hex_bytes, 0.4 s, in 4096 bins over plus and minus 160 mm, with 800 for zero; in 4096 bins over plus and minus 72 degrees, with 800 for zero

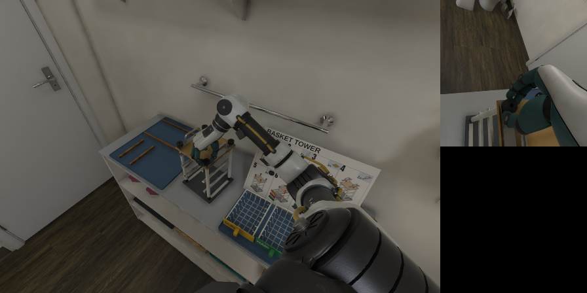R -49 531 494, 0 100 0, -95 0 -31, 19, tips 16 30 124, 23 66 125, 6 64 125, -10 40 64, -21 39 58. Base. Head -43 43. Camera 786, 0 68 73, 100 0 0

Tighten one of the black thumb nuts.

8097F780380D804B12F8E80180B8018077DF8018017EE8018018017DE80980D7E2800800800800800
